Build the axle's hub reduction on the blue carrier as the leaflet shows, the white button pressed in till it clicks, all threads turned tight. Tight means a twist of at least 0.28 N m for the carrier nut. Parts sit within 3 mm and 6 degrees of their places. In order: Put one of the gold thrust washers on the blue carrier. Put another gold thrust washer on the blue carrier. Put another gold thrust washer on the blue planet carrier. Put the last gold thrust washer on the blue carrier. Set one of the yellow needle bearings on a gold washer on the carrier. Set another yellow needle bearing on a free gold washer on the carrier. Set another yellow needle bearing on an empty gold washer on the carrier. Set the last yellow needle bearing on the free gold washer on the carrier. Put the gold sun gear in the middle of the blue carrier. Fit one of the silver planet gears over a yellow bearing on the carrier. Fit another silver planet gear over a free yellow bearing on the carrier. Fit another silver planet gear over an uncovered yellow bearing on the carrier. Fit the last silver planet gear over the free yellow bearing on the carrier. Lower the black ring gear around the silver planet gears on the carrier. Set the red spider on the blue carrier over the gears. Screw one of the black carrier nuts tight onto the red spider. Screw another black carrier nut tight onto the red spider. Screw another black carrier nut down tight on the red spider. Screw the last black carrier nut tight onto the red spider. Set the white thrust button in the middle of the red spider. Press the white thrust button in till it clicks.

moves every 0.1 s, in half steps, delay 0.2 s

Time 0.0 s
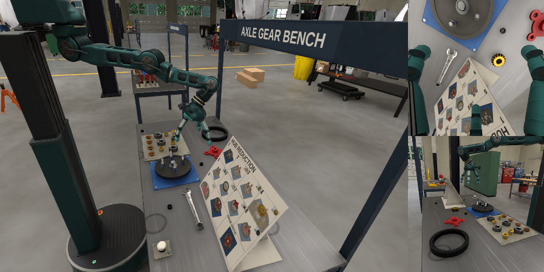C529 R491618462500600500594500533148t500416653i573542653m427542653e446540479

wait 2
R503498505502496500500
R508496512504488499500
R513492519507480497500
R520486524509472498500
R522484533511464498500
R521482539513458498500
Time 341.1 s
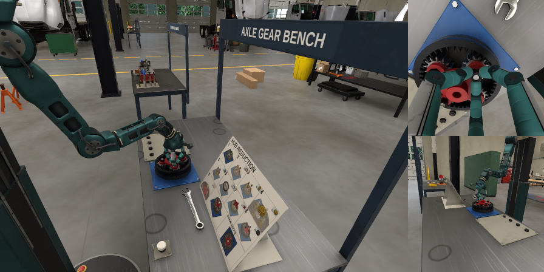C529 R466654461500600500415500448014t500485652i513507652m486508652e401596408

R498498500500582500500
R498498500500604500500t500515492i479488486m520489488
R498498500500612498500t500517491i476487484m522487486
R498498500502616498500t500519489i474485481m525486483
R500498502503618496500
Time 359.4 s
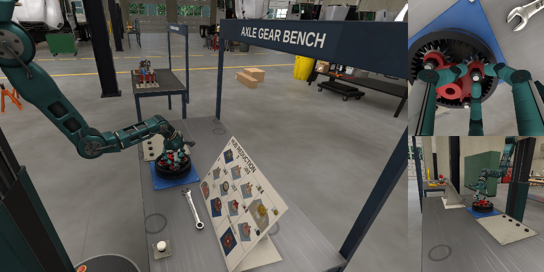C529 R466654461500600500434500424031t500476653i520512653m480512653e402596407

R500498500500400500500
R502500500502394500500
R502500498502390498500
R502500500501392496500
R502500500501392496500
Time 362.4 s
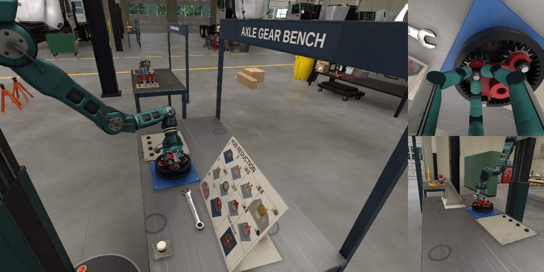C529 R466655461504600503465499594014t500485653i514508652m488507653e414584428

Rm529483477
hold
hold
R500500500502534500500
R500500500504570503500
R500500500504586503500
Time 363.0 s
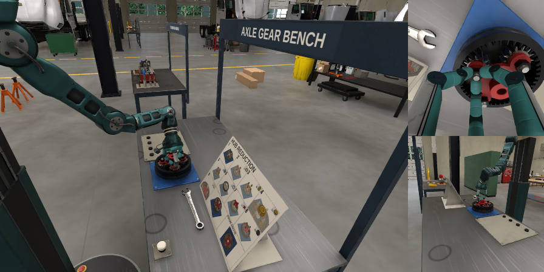C529 R466655461504600503468499595013t500486652i513508652m488507652e415582429

R500500500504588503500
R500500500504586503500
R500500500504586503500t500527483i468481475m531482474
R502502502504588503500t500529481i466480470m536479468
R502502502502588502500t500531478i463478465m539478463
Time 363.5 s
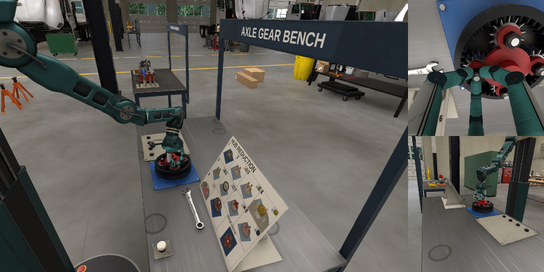C529 R466655461504600504544495590012t500487652i513507652m487507653e427572433

R504504501500578502500t500532477i462478464m540477460
R500510500500566502500i464479466m536479465
R500512500502560502500
R500512500502554500500
R500512500502536500500
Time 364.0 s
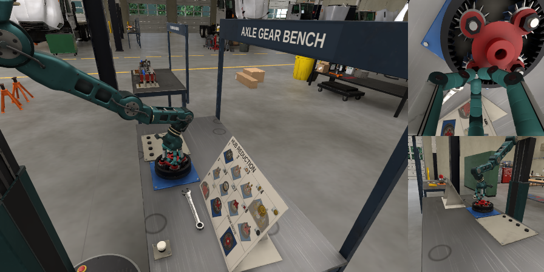C529 R466654461504600503591495541006t500490650i511506651m490506651e431571429

hold
hold
R500512500500514500500
R500512500502522500500
R500512500502518500500
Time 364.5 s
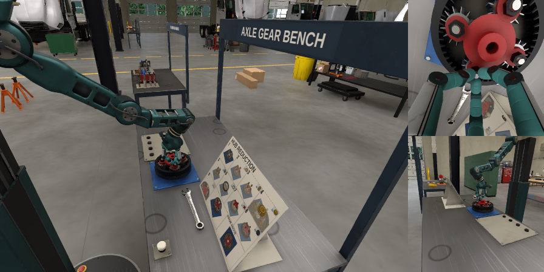C529 R466653461504600503597496522007t500490650i511506651m490506651e431573426

hold
hold
R500512500498488500500t500529479m536479465
R500512500498474500500t500521486i472484476m528484476
R500510500498476500500t500503497i491495493m509495493
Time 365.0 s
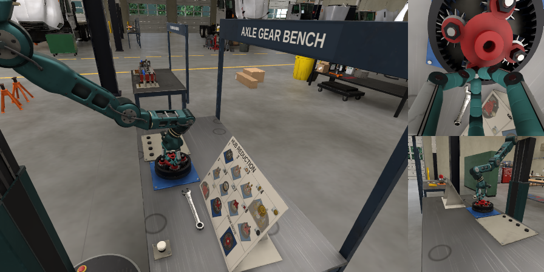C529 R466653461504600504599496514007t500490650i511506651m490506651e430574425

R500508500500484500500t500489502i506504501m493504501
R500500500498486500500t500487503i509505502m490506502
R500490500498476500500t500485504i511506503m489507503
R502490500498446500500i507504502
R500496500498418498500t500499500i502501500m498501500
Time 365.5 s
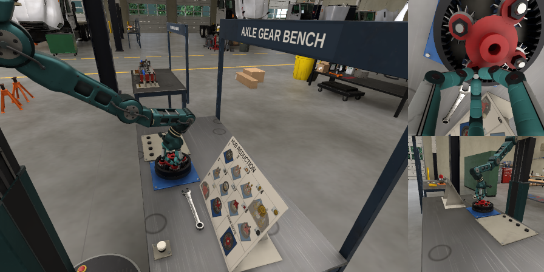C529 R466653461503600502594496533021t500480652i516509652m484509652e431572428

R498500502496402497500
R498500500496400497500
R500500500496400497500
R500502500496400497500t500501500
R500500502496400497500
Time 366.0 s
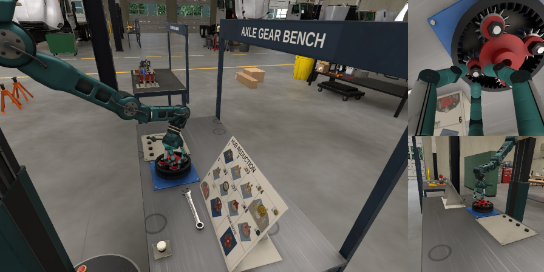C529 R466652461502600503542496591029t500477653i519511652m480512653e425574432

R498500500496400497500
R498500500496400497500
R498500500496402499500
R498500498496402501500
R499498494498408502500t500497500i502501500m498501500
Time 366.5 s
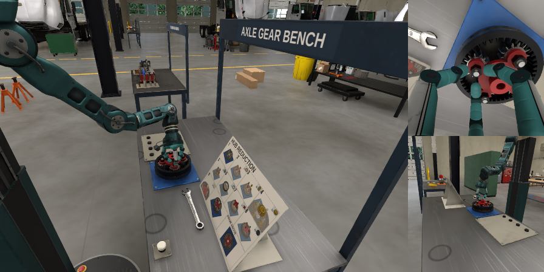C529 R466652461502600502452499588029t500478653i519511652m480512653e412586426

R499482475498442500500t500493500i506503500m495503500
R498466451
R497474424500498500500
R499494404
R498506396
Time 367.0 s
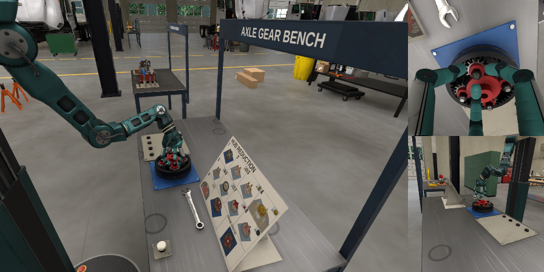C529 R466648456501600500414501551038t500472653i523513652m476514652e405592416

R498510396
R496514395500502500500
R496514397
R498514398498502502500
R498514398
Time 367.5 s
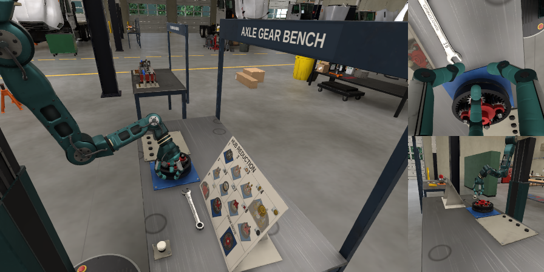C529 R465649426501600501414500552042t500471653i525514652m475514653e393599398

R498514398
R498514398500502500500
R498514398
R498514398
R496514397498502500500
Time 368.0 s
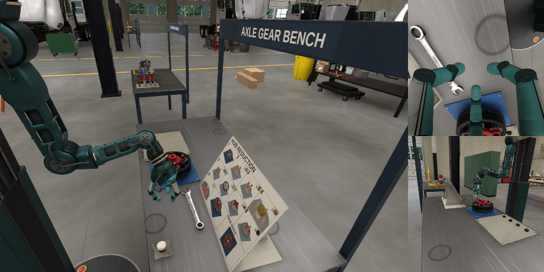C529 R465653398500600501415499553042t500471653i525515652m475514653e385600391

R498514398
R498514398
R499512404
R500506441
R500502480
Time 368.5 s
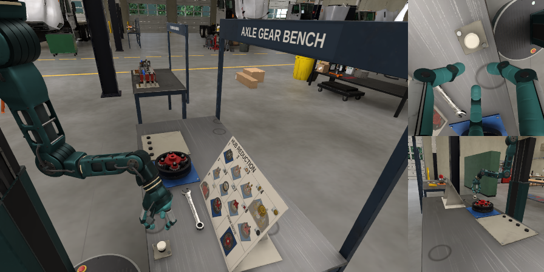C529 R464657370500600501416499554042t500471653i525515652m475514653e384601389

hold
R500500502
R500506502
R506534499
R511560496
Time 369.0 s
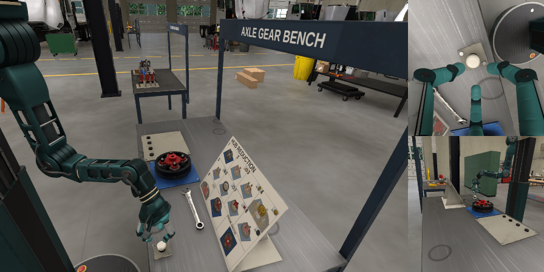C529 R464657365500600500416500554042t500471653i525515652m475514653e385601388

R509558496
R504542499
R500520500
hold
hold
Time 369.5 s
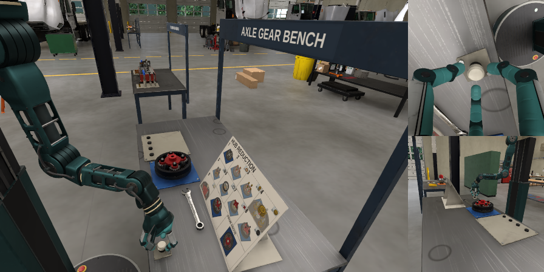C529 R466669364500600500416499554042t500471653i525515652m475514653e387600388

R500500500t500503500i498499500m503498500
Rt500505500i496498500m505497500
Rt500505500
Rt500505500i496498500m505497500
Rt500505500i496498500m505497500
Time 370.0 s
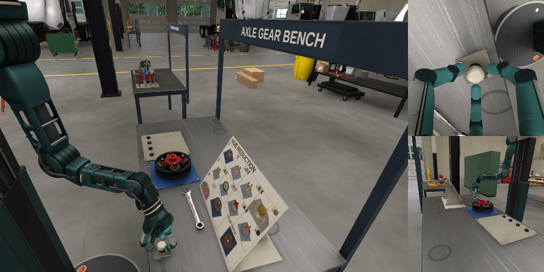C529 R465670364500600500416500554035t500474653i523513652m478513653e387600388

Rt500505500i496498500m505497500
Rt500501500i496498501m501500500
Rt500502499i499499500m503498499
Rt500506497i495497497m507496496
Rt500507497i494496496m509495496
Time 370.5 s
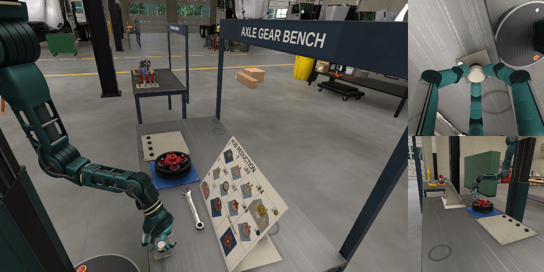C529 R465670364500600500416500554028t500478653i519511653m481511653e387600388

hold
hold
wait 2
R500496500
R500494500
R500492500
